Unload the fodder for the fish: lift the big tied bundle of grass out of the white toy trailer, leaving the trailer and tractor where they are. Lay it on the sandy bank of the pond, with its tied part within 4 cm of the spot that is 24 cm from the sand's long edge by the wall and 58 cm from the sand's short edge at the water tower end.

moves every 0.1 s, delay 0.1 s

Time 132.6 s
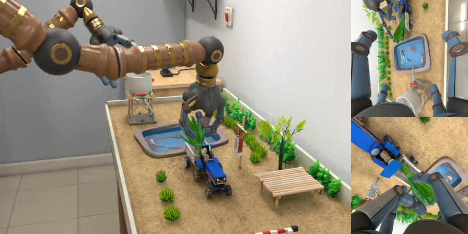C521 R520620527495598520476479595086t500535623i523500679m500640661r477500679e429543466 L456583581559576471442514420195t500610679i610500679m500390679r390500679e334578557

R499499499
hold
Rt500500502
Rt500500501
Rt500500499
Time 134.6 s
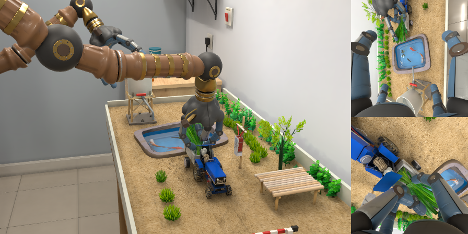C521 R520632527495598520478479595086t500535623i520500678m500640661r478500679e431541468 L456583581559576471442514420195t500610679i610500679m500390679r390500679e334578557

Ri509498504
Ri510498504r499500501
Ri495499500r505500500
Rt500500502r505500500
Rt500500501
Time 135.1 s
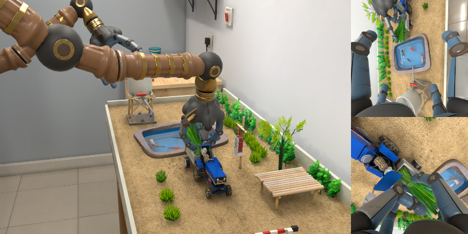C521 R520631527495598520478479595086t500535622i521500679m500640661r479500679e431541468 L456583581559576471442514420195t500610679i610500679m500390679r390500679e334578557

Rt500500499
Ri497499500r503500499
hold
hold
Ri496499499
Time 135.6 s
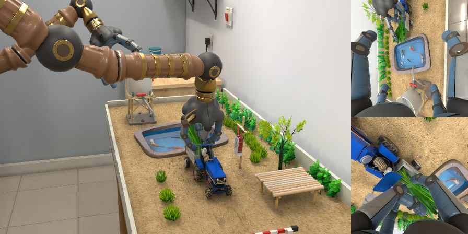C521 R520632527495598520478479595086t500535622i517499680m500640661r481500679e431541468 L456583581559576471442514420195t500610679i610500679m500390679r390500679e334578557

Rt500500501
hold
hold
R499497499
R499494500
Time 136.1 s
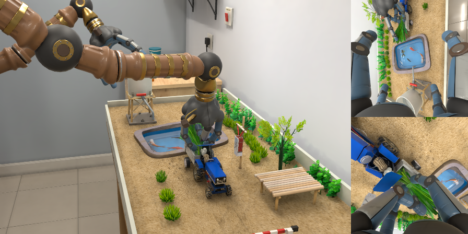C521 R520631527495598520478479595086t500535623i516499680m500640661r481500680e431541468 L456583581559576471442514420195t500610679i610500679m500390679r390500679e334578557

R498492504
R496490508
R496487510t500500501i496500499
R496484511t500499500i495500499
R497481509t500500499
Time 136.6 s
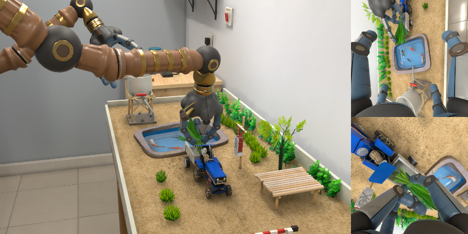C521 R519627531496598520478479595086t500535623i516498681m500640661r481500680e430542469 L456583581559576471442514420195t500610679i610500679m500390679r390500679e334578557

R497479505
R498481502i495500498
R499484501
R499490500
hold
